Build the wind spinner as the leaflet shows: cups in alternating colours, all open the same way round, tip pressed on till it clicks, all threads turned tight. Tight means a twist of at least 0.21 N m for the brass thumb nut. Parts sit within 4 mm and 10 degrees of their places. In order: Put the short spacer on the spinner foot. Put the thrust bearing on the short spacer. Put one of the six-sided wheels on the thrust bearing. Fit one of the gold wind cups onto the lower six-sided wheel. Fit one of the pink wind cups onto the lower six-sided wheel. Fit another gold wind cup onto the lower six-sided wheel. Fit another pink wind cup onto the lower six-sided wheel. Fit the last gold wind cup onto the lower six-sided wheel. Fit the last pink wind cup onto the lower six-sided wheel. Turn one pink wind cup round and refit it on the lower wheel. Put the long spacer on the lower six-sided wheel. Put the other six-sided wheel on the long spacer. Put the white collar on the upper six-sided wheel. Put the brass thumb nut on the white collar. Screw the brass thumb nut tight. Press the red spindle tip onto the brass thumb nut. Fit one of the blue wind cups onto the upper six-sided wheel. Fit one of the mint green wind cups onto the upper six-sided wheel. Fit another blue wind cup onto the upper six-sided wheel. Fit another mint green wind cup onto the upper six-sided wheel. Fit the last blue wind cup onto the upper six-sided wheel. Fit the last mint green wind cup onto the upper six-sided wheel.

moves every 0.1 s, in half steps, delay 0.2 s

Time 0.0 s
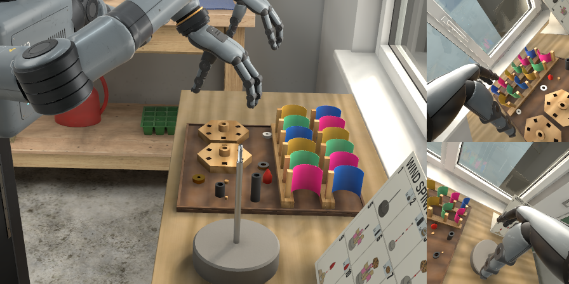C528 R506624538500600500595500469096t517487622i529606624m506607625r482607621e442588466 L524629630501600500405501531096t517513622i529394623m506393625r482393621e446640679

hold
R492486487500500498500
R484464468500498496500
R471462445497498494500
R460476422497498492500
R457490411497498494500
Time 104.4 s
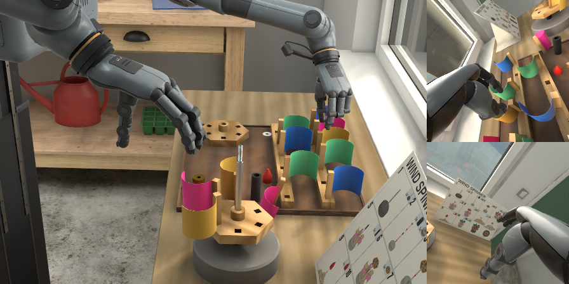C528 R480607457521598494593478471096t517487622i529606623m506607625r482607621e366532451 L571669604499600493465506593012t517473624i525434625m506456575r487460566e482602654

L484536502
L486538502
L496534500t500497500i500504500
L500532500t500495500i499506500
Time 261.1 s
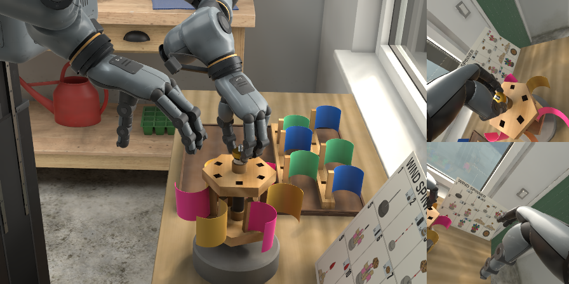C528 R480607457521598494593478471096t517487622i529606623m506607625r482607621e366532451 L513638507503600498434503575019t518473623i525436625m506439624r486458557e501599618

L498500500500518500500
L498500500500526500500t502467486m500515493
L498500500500530500500
L498500500500528502500
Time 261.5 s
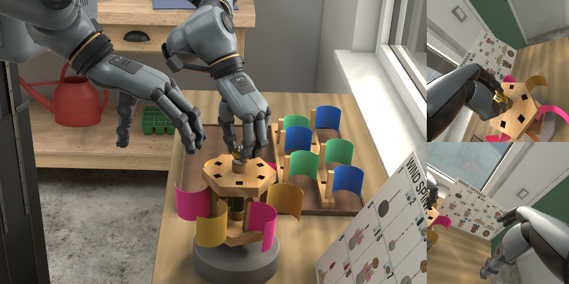C528 R480607457521598494593478471096t517487622i529606623m506607625r482607621e366532451 L513638507503600498437503578019t519473623i525436625m506439624r486458557e502598619

L498500500500522502500
L498500500500512500500
Lt500467487
hold
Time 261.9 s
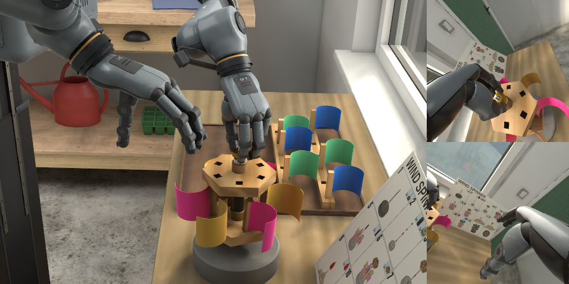C528 R480607457521598494593478471096t517487622i529606623m506607625r482607621e366532451 L513638507501600497456503590019t519473623i525436625m506439624r486458557e503595621

hold
L498500500500510500500
L498500500500520500500
L498500500500526500500e509476505
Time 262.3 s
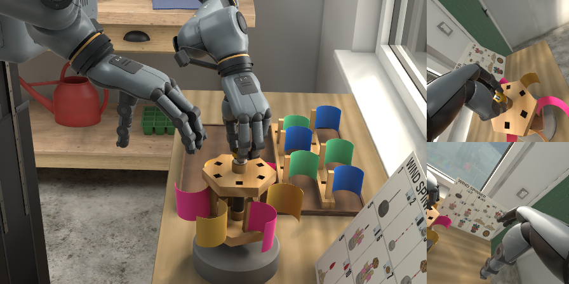C528 R480607457521598494593478471096t517487622i529606623m506607625r482607621e366532451 L513638507502600497457503590019t519473623i525436625m506439624r486458557e503595621

L498500500500530500500
L498500500500528500500
L498500500500522500500
L496500500500512500500
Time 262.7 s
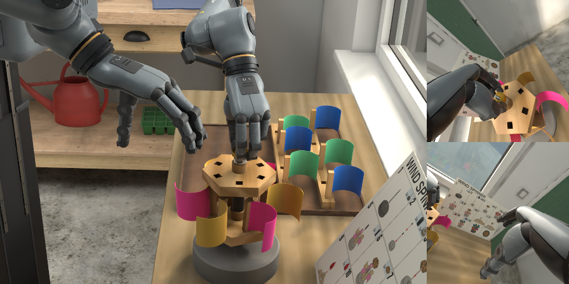C528 R480607457521598494593478471096t517487622i529606623m506607625r482607621e366532451 L513638507501600497474503596019t519473623i525436625m506439624r486458557e505591622

hold
hold
L498500500500510502500
L498500500500520500500t499467487i498523491m500514494
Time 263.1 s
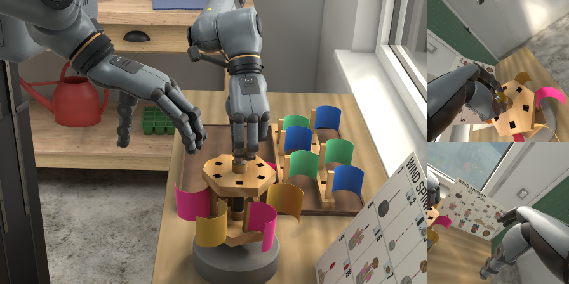C528 R480607457521598494593478471096t517487622i529606623m506607625r482607621e366532451 L513638507501600497483503599019t519473623i525436625m506439624r486458557e505589623

L496500498500528500500
L496500498500530500500
L496500500500528500500
L496500500500524500500
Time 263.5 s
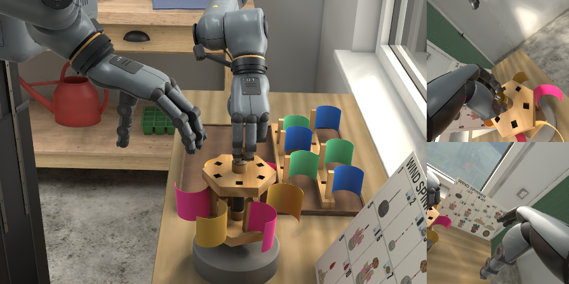C528 R480607457521598494593478471096t517487622i529606623m506607625r482607621e366532451 L513638507501600497495503600019t519473623i525436625m506440624r486458557e506587622

L496500498500514500500t497467487m500513494
hold
hold
hold
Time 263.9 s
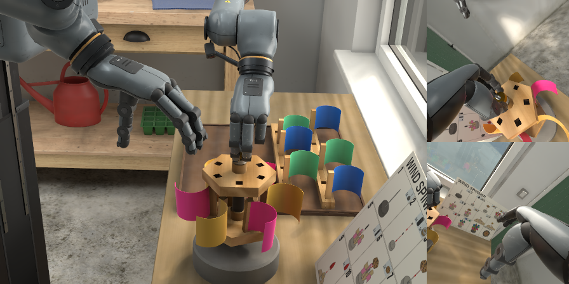C528 R480607457521598494593478471096t517487622i529606623m506607625r482607621e366532451 L513638507500600497510503599019t520473623i525436625m506440624r486458557e507584621

Lt498475492i499517494m500509496
Lt498491498i500506499m500503499
Lt500501500i500499500m500499500
L494500501i500499500
Lt499501500i500498500m500498500
Lt499501500i500498500m500497500
